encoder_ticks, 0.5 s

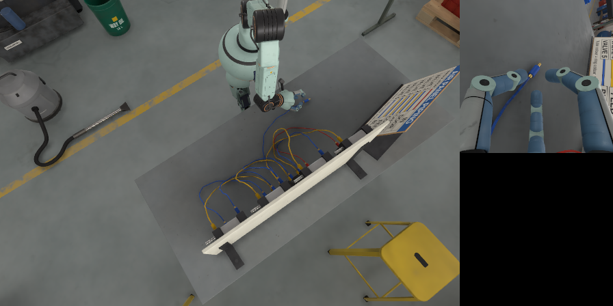R joints 29 45 124 -115 -60 68, 354 15 898, 9 81 -57, 90 18 40, 29, tips 0 -22 147, 20 11 147, -20 12 146. Torso joints 314. Base. Camera 835 -601 2083, -35 14 -93, 55 83 -8
2372,2555,3456,734,1363,2820,29,0,-22,147,20,11,147,-20,12,146,314,0,0,2048

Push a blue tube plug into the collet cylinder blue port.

2354,2563,3457,755,1373,2813,29,0,-22,147,20,11,147,-19,11,146,314,0,0,2048
